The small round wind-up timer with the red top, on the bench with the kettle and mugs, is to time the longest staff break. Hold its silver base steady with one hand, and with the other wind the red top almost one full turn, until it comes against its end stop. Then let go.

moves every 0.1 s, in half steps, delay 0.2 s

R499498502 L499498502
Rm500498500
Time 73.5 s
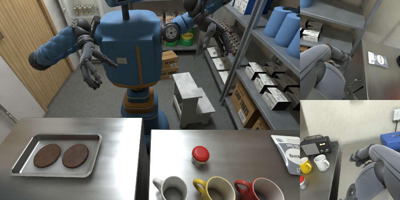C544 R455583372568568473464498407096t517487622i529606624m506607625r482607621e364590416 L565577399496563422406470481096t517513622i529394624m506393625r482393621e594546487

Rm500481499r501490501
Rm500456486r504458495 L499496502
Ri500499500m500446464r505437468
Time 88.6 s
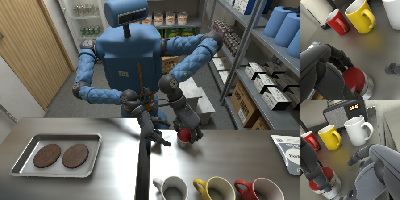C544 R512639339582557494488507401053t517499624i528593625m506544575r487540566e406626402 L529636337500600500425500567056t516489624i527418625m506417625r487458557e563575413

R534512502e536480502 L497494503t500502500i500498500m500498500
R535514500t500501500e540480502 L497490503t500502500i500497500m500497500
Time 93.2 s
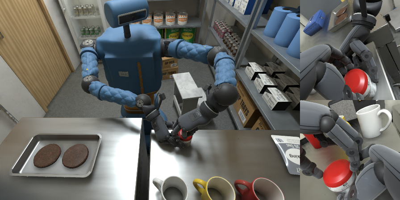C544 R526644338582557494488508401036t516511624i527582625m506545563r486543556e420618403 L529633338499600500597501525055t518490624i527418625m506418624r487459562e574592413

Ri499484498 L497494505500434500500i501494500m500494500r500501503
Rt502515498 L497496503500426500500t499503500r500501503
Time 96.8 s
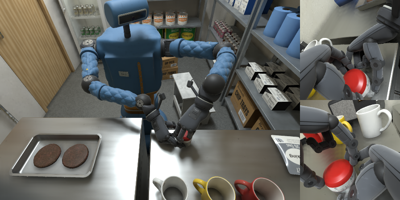C544 R526644338582557494488508401036t516511624i527582625m506545563r486543556e420618403 L529634338500600500576500565053t517488624i527419625m506419624r487460563e582591422

L497498503500556500500
L497498503499534498500m500501500
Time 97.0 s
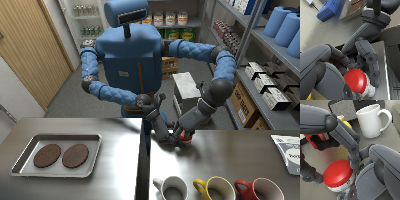C544 R526644338582557494488508401036t516511624i527582625m506545563r486543556e420618403 L529634338499600500591500541053t517488624i527419625m506419624r487460563e579593418

L499498502499518498500t500497500i500501500
L497496503t500501500i500499500m500499500
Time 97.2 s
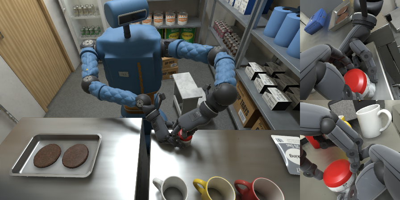C544 R526644338582557494488508401036t516511624i527582625m506545563r486543556e420618403 L529634338499600500597501524053t517488624i527419625m506419624r487460563e574593414

L497494503i500499500m500499500
L497490503500498500500t500502500i500498500m500498500
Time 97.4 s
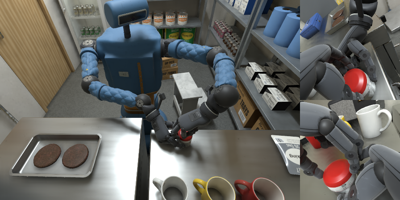C544 R526644338582557494488508401036t516511624i527582625m506545563r486543556e420618403 L529634338499600500598501519054t518489624i527419625m506419624r487460563e572593412

L497490503500478500500t500503500i500497500m500497500
L499494504500452500500t500505500i501495500m500495500
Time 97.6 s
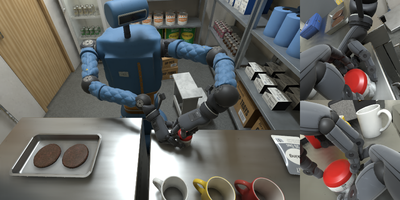C544 R526644338582557494488508401036t516511623i527582625m506545563r486543556e420618403 L529633338500600500598500519055t518490624i527418625m506418624r487460563e572593412

L501496504500434500500i501495500m500495500r500500502
L499496502500424500500t499503500m500496500r500500503
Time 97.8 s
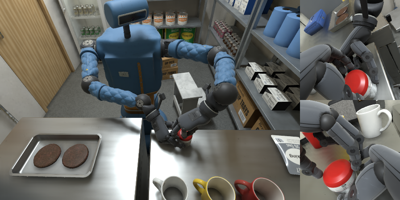C544 R526644338582557494488508401036t516511623i527582625m506545563r486543556e420618403 L529633338500600500593500536061t517492624i527415625m506415624r487460563e576591416

L497496503500422500500i500498500r500500503
L497496503500426500500r500500502e504452526
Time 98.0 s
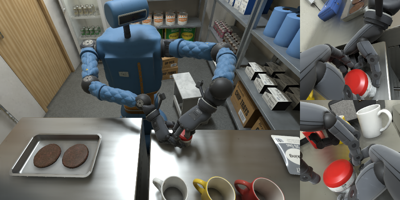C544 R526644338582557494488508401036t516511623i527582625m506545563r486543556e420618403 L529633338500600500583500555065t517494624i527413625m506413624r487460564e579590418

L497496503500428500500
L497496503500428500500r500500501
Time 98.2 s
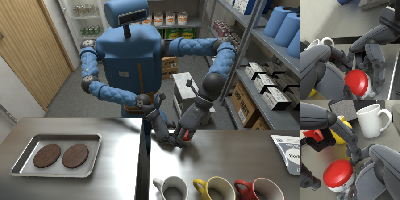C544 R526644338582557494488508401036t516511623i527582625m506545563r486543556e420618403 L529633338500600500558500581067t517495624i527412625m506412624r487460566e581583424

R497498503 L497498503500428500500
L497496503500428500500
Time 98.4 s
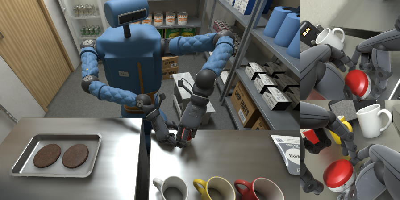C544 R526644338582557494488508401036t516511623i527582625m506545563r486543556e420618403 L529633338500600500534500594067t517495624i527412625m506412624r487460566e580576426

L497496503500424500500e465482479
L499496502500418500500e473514464
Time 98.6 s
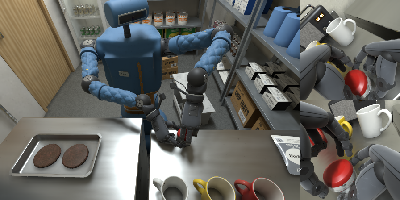C544 R526644338582557494488508401036t516511623i527582625m506545563r486543556e420618403 L529633338500600500514500599067t517495624i527412625m506412624r487460567e578573426

L499498502501414502500e465522454
L498496501500414500500e452518450
